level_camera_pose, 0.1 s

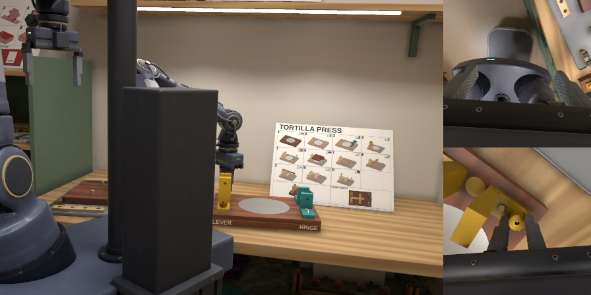R 30 367 1321, -1 100 0, -61 -1 79, 22. L -403 32 1007, 0 100 0, 64 0 77, 110. Base. Camera 436, 1 17 98, 100 -4 0
R508592580499600500439499579022 L399508502500600500564500577110 B500500500

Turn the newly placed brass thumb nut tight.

R507591580499600500439499579032
